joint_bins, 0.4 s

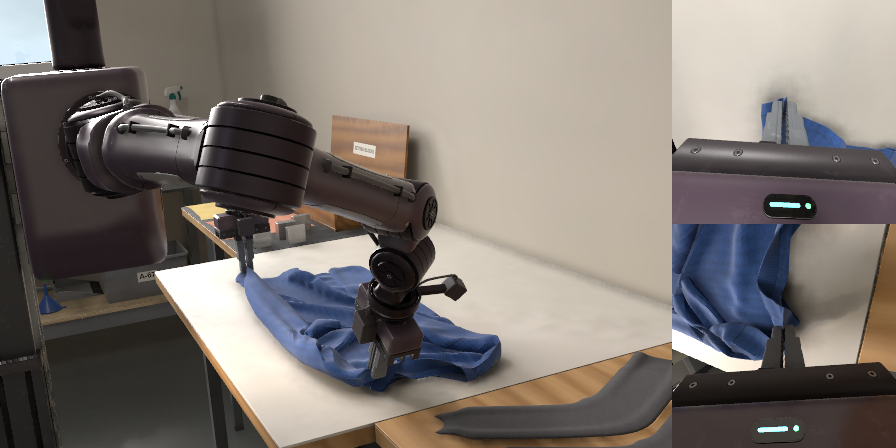R joints 99 74 -121 117 -51 15 -50, 386 -217 860, -2 48 -87, 3 -87 -48, 2. L joints 109 91 -123 111 -76 -5 22, 354 437 853, 0 -1 -100, 100 4 0, 5. Torso joints 710. Base. Camera 11 -1168 1307, 32 92 -22, 94 -34 -8

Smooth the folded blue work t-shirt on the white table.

124 143 126 135 131 128 119 0 128 132 129 131 125 125 128 16 128 128 128 128
